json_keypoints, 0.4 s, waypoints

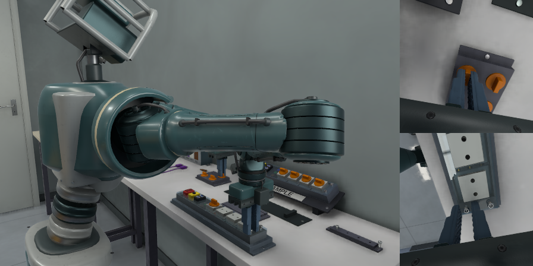R 317 -254 906, 0 0 -100, 100 0 0, 17. L 580 189 883, 0 0 -100, -100 -4 0, 7. Base. Camera -203 -780 1288, 56 81 -18, 82 -57 -1
{"right": {"points": [316.3, -253.8, 1026.3, 298.5, -253.7, 906.2, 335.2, -253.6, 906.3]}, "left": {"points": [579.6, 189.2, 1003.4, 566.8, 188.1, 883.3, 593.5, 189.2, 883.4]}, "base": [0.0, 0.0, 0.000]}

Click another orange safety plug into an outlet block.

{"right": {"points": [327.7, -263.1, 1066.5, 310.0, -262.9, 946.4, 346.8, -262.9, 946.6]}, "left": {"points": [572.2, 180.9, 1055.1, 562.8, 179.8, 935.1, 582.7, 180.7, 935.2]}}
